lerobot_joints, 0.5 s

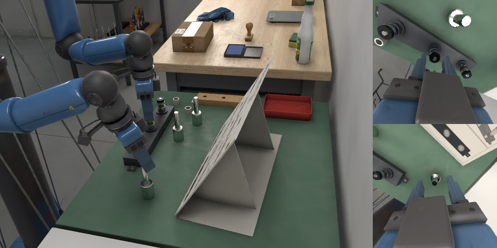R joints -2 -6 117 11 -97 -38, 439 -160 126, 22 20 -95, 68 -73 0, 56. L joints -22 -8 115 0 -107 41, 360 104 95, 0 0 -100, 32 -95 0, 40. Torso joints 761. Base. Camera 743 -810 669, -23 81 -54, 97 24 -7
{"right_j1.pos": -1.8, "right_j2.pos": -5.8, "right_j3.pos": 116.8, "right_j4.pos": 11.4, "right_j5.pos": -97.4, "right_j6.pos": -38.2, "right_grip.pos": 60, "left_j1.pos": -21.7, "left_j2.pos": -8.0, "left_j3.pos": 115.0, "left_j4.pos": 0.0, "left_j5.pos": -106.9, "left_j6.pos": 40.7, "left_grip.pos": 42, "t1.pos": 760.9, "forward.pos": 0.0, "left.pos": 0.0, "turn_left.pos": 0.0}

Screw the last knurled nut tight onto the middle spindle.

{"right_j1.pos": -1.8, "right_j2.pos": -5.8, "right_j3.pos": 116.8, "right_j4.pos": 11.4, "right_j5.pos": -97.4, "right_j6.pos": -38.2, "right_grip.pos": 60, "left_j1.pos": -21.8, "left_j2.pos": -8.2, "left_j3.pos": 113.8, "left_j4.pos": 0.0, "left_j5.pos": -105.6, "left_j6.pos": 40.7, "left_grip.pos": 0, "t1.pos": 760.9, "forward.pos": -0.1, "left.pos": 0.0, "turn_left.pos": 0.0}
